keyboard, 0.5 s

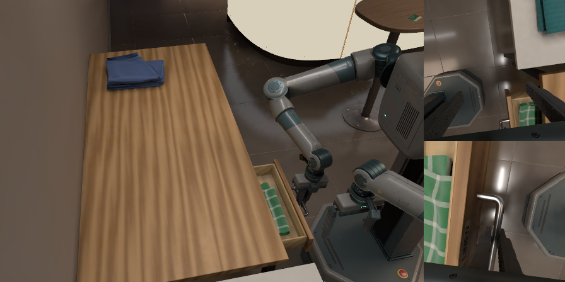R 371 1271 976, -13 99 -2, 97 13 21, 14. L 429 1025 685, 0 100 0, -98 0 -20, 128. Base. Camera 1972, 0 68 73, 100 0 0

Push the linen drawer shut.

R> a45 s9 x7
